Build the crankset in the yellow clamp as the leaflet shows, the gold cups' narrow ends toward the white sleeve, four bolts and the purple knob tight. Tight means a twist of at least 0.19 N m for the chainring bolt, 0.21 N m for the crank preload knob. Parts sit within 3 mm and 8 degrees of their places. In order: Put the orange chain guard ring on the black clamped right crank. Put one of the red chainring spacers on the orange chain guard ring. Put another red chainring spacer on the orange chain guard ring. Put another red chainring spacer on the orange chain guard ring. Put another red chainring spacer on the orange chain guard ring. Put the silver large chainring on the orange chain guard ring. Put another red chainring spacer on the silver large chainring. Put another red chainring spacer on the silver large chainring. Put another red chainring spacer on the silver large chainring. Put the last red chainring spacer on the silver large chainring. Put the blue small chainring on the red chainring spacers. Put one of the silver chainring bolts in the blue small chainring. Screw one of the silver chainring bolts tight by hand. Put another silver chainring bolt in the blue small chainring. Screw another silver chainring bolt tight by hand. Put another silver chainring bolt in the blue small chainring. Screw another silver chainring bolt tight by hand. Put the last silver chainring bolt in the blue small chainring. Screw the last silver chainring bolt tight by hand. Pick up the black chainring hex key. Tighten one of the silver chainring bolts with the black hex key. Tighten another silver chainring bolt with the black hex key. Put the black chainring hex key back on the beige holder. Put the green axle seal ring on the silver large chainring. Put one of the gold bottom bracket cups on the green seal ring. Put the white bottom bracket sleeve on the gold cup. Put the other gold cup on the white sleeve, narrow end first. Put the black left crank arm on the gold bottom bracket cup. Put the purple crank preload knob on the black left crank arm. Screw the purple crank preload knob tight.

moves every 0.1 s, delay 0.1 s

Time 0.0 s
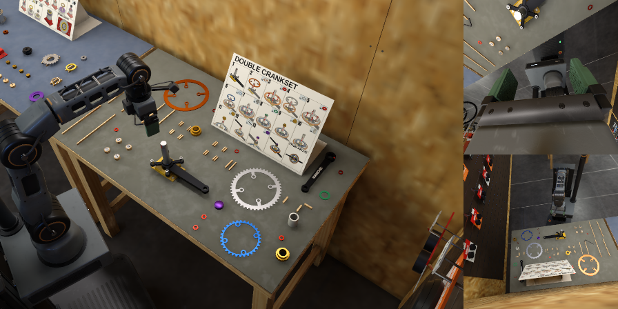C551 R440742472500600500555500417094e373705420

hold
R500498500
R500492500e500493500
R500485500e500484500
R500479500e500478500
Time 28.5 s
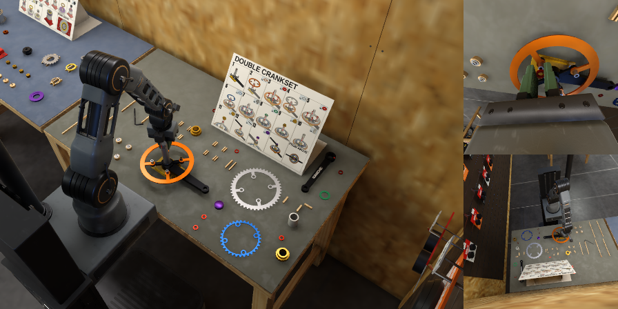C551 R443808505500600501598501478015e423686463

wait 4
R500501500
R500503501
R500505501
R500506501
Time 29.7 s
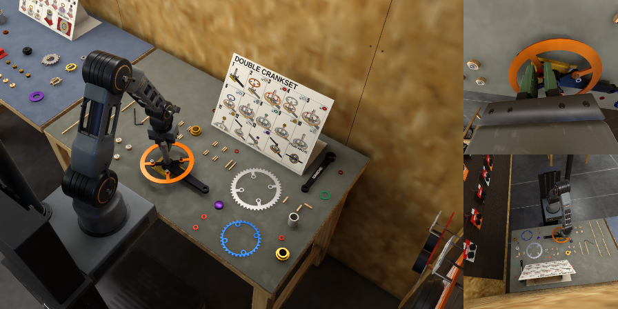C551 R443811505500600500598500478015e424688466

R501506500
R501506500
R500505501
R500504501
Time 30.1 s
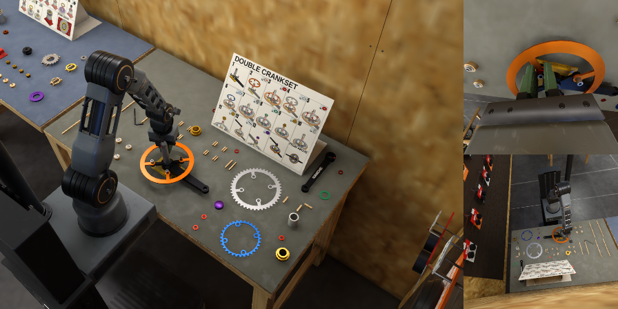C551 R443814505500600501598500478015e425689467

hold
hold
R500500500
hold
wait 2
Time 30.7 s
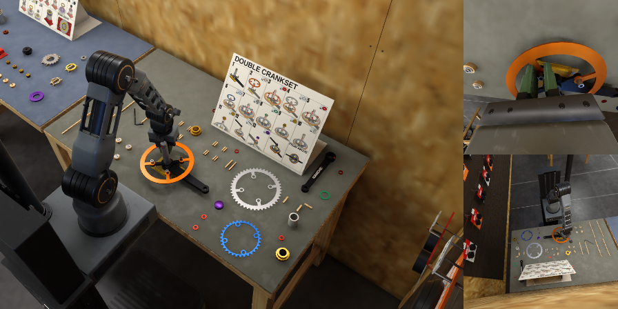C551 R443814505500600500598500478015e425689467

R500500500500500500510
hold
hold
hold
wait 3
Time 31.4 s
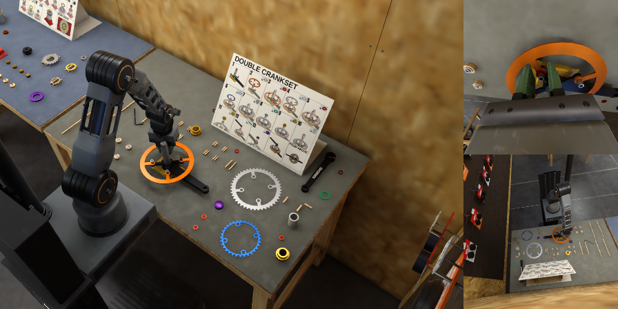C551 R443814505500600501598500478025e425689467

hold
R501491500500500500503
R503482500
R513478501500501500500
R525481503500503500500
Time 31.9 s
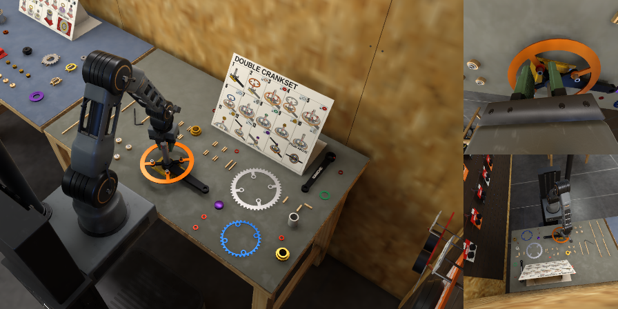C551 R445808505500600501597500478028e424687463

R542488506500505500500
R556494507500506500500
R564501507499507500500
R565504507499508499500
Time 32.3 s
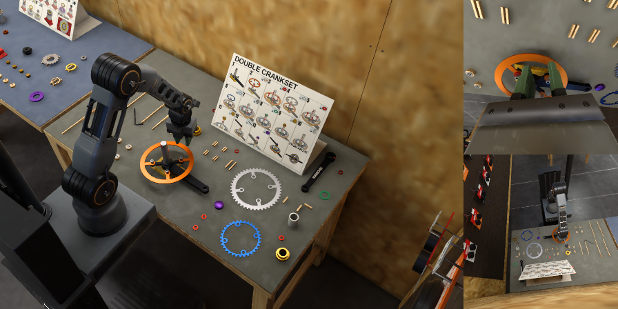C551 R463805508499600501596501471028e430688462

R565506508500508499500
R565506508500508499500
R563509508500507499500
R559514507500506499500
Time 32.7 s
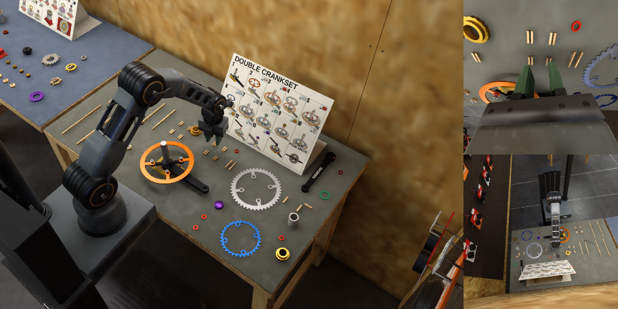C551 R490807511500600500592500460028e444698466

R545520505500505500500
R530524504500504500500
R514524503
R504520502
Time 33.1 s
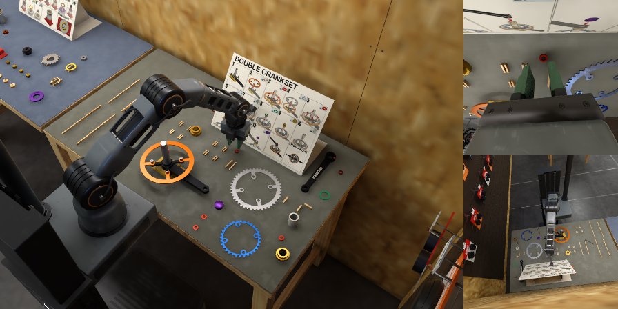C551 R507817513499600500589501454028e457714469

R500512500
hold
hold
hold
hold
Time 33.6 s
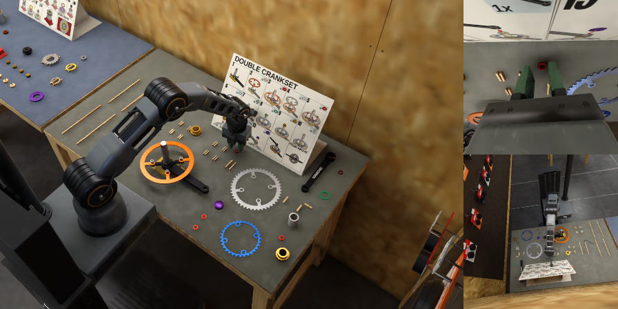C551 R507820513500600500589500454028e457716470

R500501500
R500503499
R500505498
R500506497
R500506498
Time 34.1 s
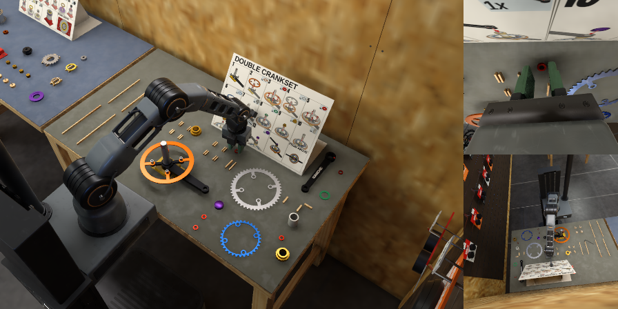C551 R507821513500600500589500454028e458716470

R500506499
R501505500
R501505500
R500505500
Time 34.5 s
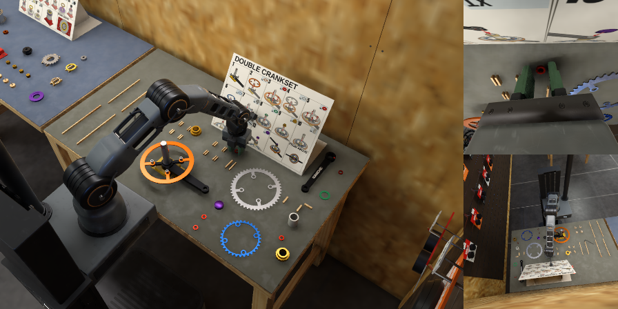C551 R507824512500600500589500454028e459718470

R500505501
R500505501
R500505500
R500500500
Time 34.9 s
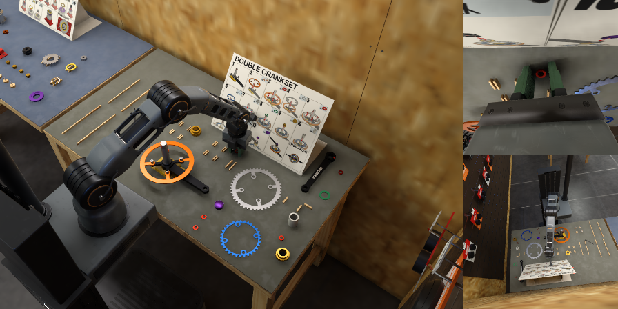C551 R507826512500600500589500454028e459719471

hold
hold
hold
hold
hold
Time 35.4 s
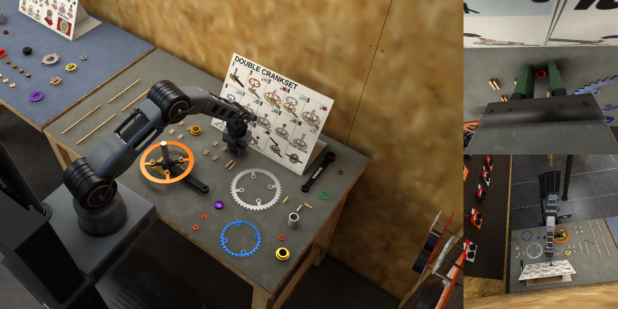C551 R507826512500600500589500454028e459719471

R500500500500500500472
hold
R500500500500500499500
hold
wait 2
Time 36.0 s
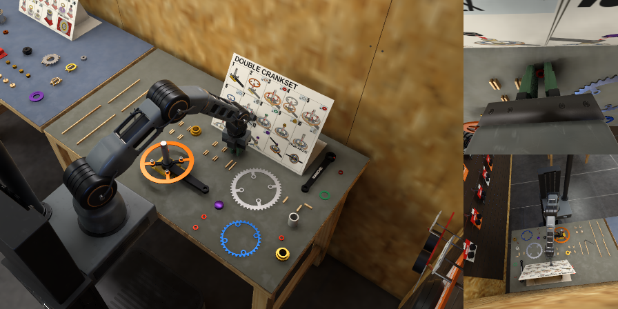C551 R507826512501600500589499454015e459719471

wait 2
R500489499
R499477499500501500500
R496462498500503500500
R491455497500506500500
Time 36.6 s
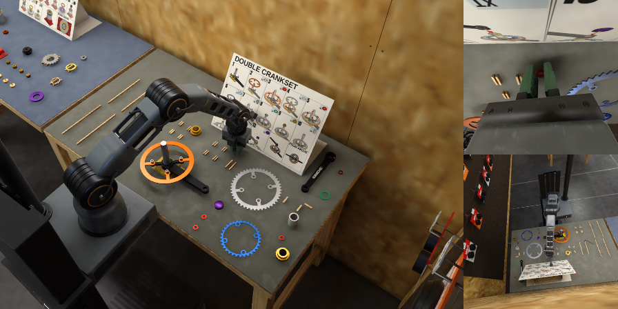C551 R507819512501600500588499453015e456713469

R481458493500514501500
R469468488500522501500
R460482485500530501500
R454492483500534500500
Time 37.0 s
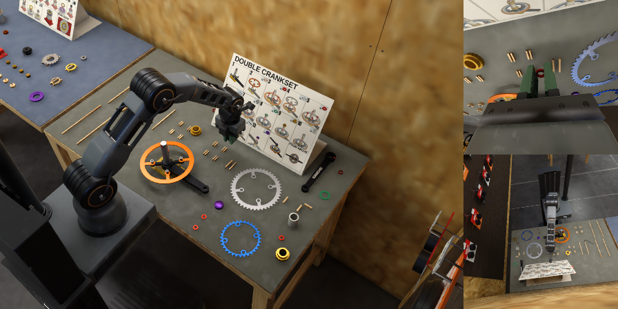C551 R498803508501600501575500433015e447698463

R452501482500536501500
R452506482500536501500
R452509482500536501500
R452510483500536501500
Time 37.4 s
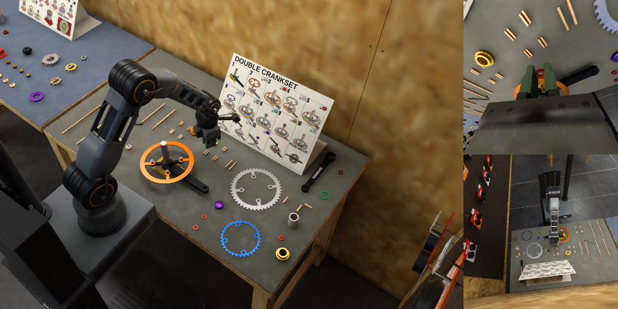C551 R478804501500600500531500405015e437689459

R457509484500533501500
R463507486500528500500
R473505490500521500500
R482503494500514500500
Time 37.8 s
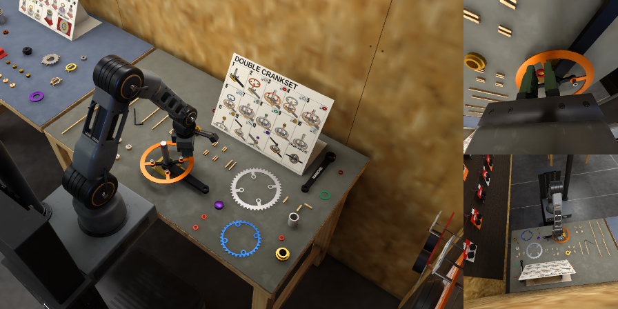C551 R462807495500600500491500400015e432686458

R492502497
hold
hold
hold
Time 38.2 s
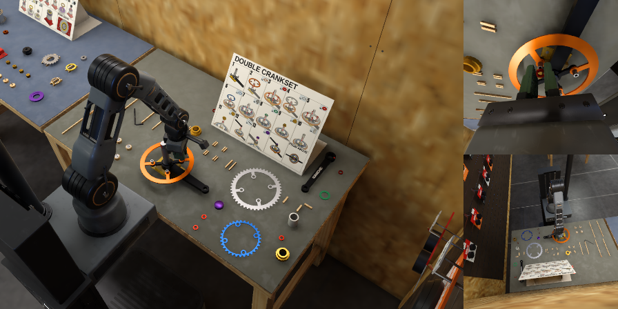C551 R457808493500600500479500402015e430685457

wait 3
R500501500
R500503500
R500505501
R500506501
R500506500
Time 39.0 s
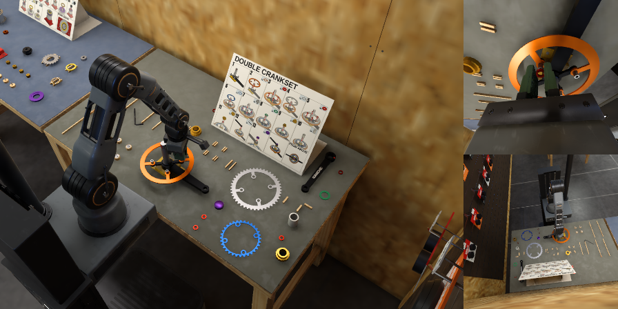C551 R457809493500600500479500402015e431686459

R500506500
R500505500
R500505500
R500506500
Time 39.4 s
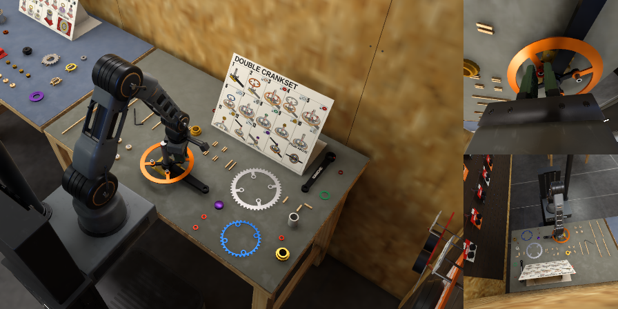C551 R457812493500600500479500402015e432687460

R500506500
R500505500
R500504500
hold
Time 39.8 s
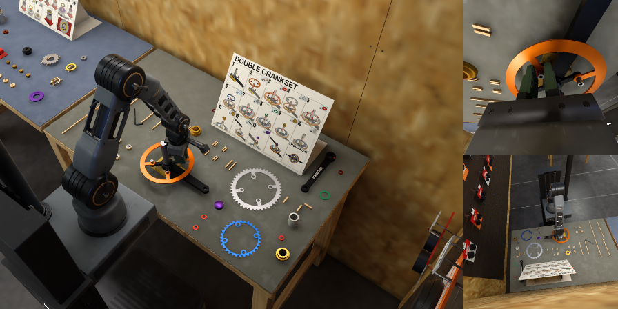C551 R457814493500600500479500402015e433689461

R500501500
hold
hold
R500501500500501500510
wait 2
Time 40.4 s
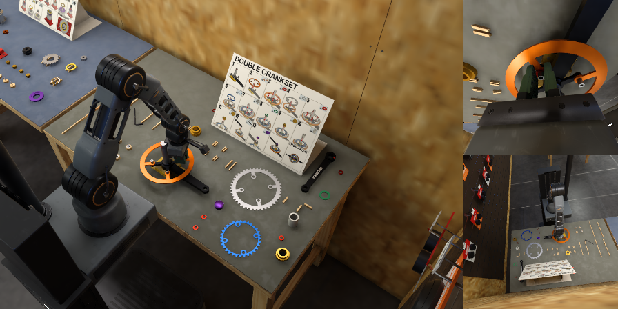C551 R457814493501600500478500402015e433689461

hold
hold
hold
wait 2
R500491500500500500503
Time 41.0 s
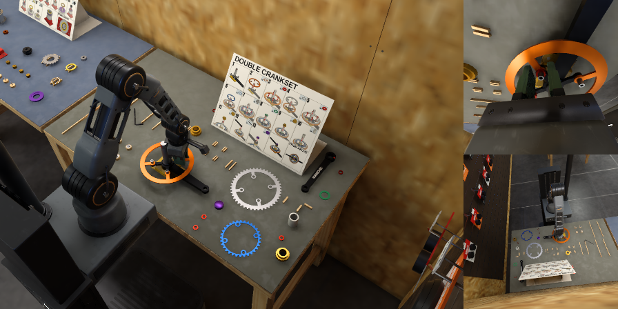C551 R457814493501600500478500402025e433689462

R501482498
R504478490500504500500
R509481479500509501500
R515488465500515501500
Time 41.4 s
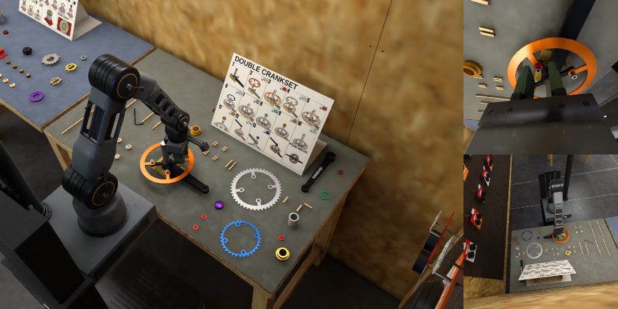C551 R459806489500600500472500404028e430684454

R519495454500519500500
R521501448500522500500
R522505447500523500500
R522506446499524500500
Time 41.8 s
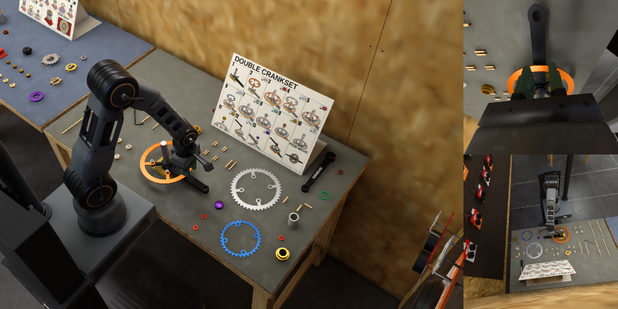C551 R467806472500600501448500414028e432682447

R522507447499523500500
R521511448499522500500
R521515452500520500500
R516520464500516500500
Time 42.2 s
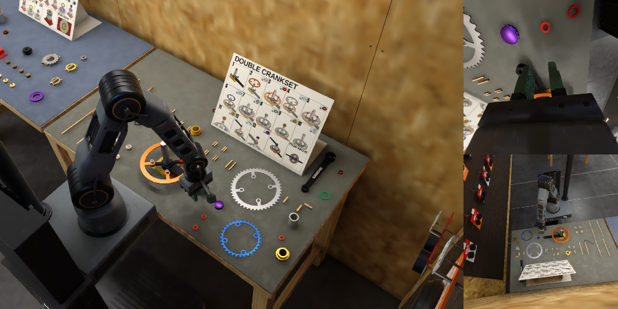C551 R477810447499600501421500438028e441683436

R511524477499511499500
R505524489
R502519496
R500510499
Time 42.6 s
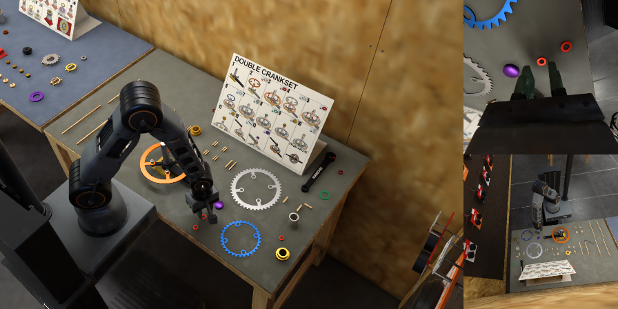C551 R480819441500600500416500446028e451689435

R500504500
R500501500500501500500
R500500500
R500500500500500500500
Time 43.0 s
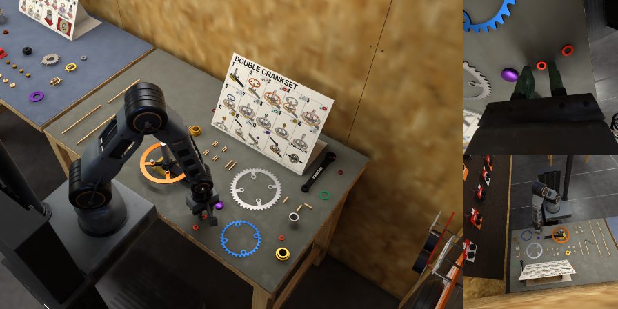C551 R480820441500600500415500447028e452690435

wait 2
R500501499
R500503498
R500504497
R500505497
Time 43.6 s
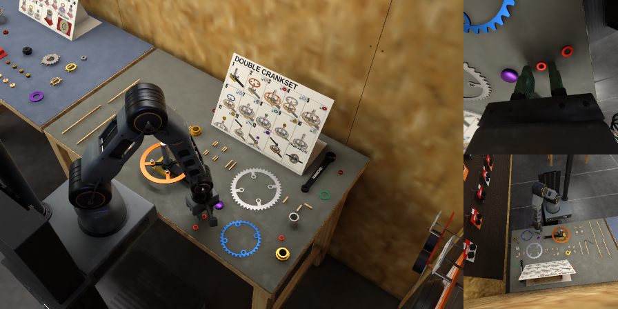C551 R480821441500600500416500446028e453691435

R500505498
R500505499
R500505500
R500505500
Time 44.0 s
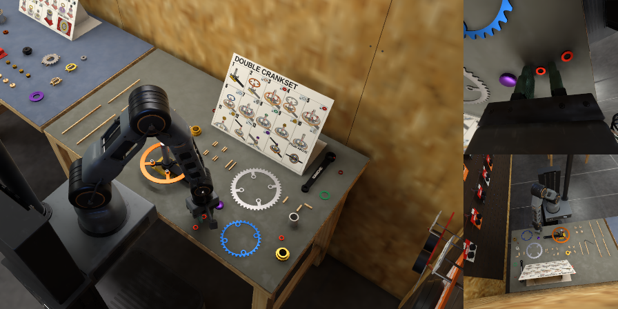C551 R479823440500600500416500446028e455692435

R500505500
R500505500
R500505500
R500500500
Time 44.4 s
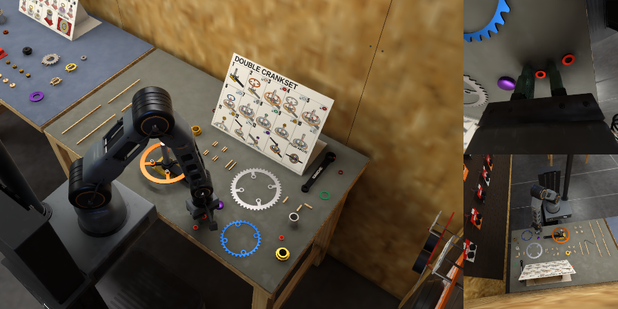C551 R479825440500600500416500446028e456693435

hold
hold
hold
hold
hold
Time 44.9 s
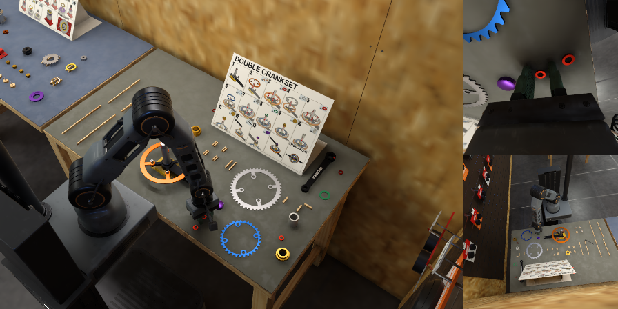C551 R479825440500600500416500446028e456693435

R500500500500500500472
hold
hold
hold
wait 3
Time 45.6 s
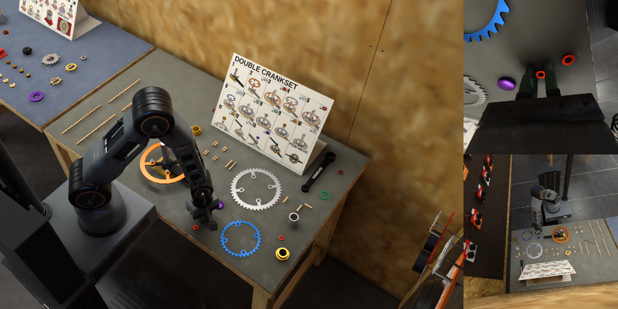C551 R479825440500600500416500446016e456693435

hold
R500490500
R500478501
R496469505500503500500
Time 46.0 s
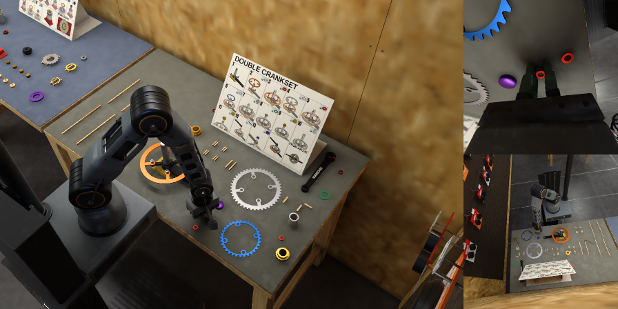C551 R480822440500600500416500446015e455692435

R489467511500507500500
R480471522500513500500
R471479533500519500500
R465488540500523500500
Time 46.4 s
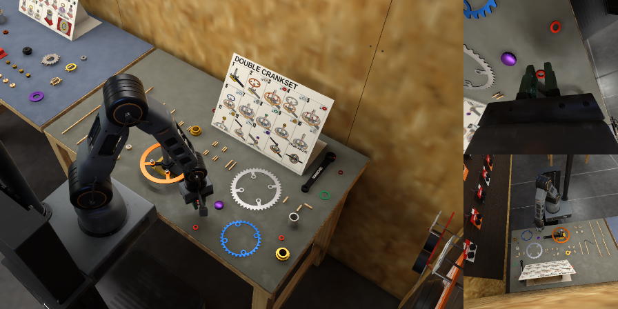C551 R474810446500600500409500459015e441683435

R463494543501525500500
R462498544501526501500
R463501544501525501500
R466502540501523501500
